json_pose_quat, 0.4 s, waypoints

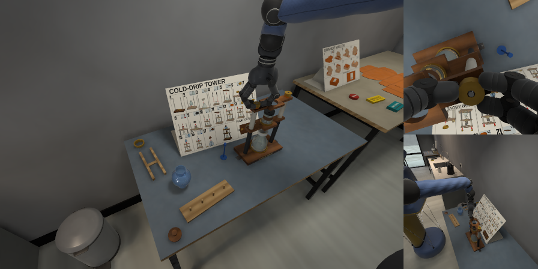R 740 -364 322, -1 0 -100, 11 99 0, 19, tips 0 -24 158, 15 18 159, -15 18 159. Base. Head -10 43. Camera 138 -22 774, 72 -13 -69, -18 -98 0
{"arm": {"position": [0.740, -0.364, 0.322], "rotation": [0.006, -0.055, -0.998, 0.001], "gripper": 0.019, "thumb": [0.000, -0.024, 0.158], "index": [0.015, 0.018, 0.159], "middle": [-0.015, 0.018, 0.159]}, "base": [0.000, 0.000, 0.000], "head": [-0.178, 0.752]}

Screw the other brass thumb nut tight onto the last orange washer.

{"arm": {"position": [0.738, -0.363, 0.323], "rotation": [0.003, -0.180, -0.984, -0.001], "gripper": 0.001, "thumb": [0.000, -0.008, 0.150], "index": [0.015, 0.006, 0.154], "middle": [-0.015, 0.007, 0.154]}, "head": [-0.181, 0.754]}
